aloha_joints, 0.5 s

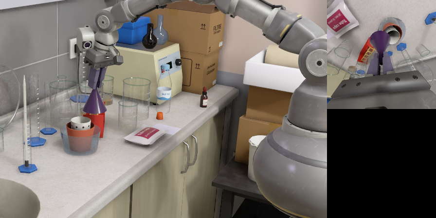R joints -8 62 6 58 -11 46 16, 729 119 219, 27 0 -96, 0 100 0, 14. Torso joints 320. Camera -448 1201 695, 60 -73 -33, -76 -65 6
[-0.137, 1.077, 0.100, 1.005, -0.187, 0.799, 0.285, 0.14, 0.320]

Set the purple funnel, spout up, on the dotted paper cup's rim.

[-0.220, 1.163, 0.087, 0.852, -0.188, 0.864, 0.345, 0.12, 0.320]
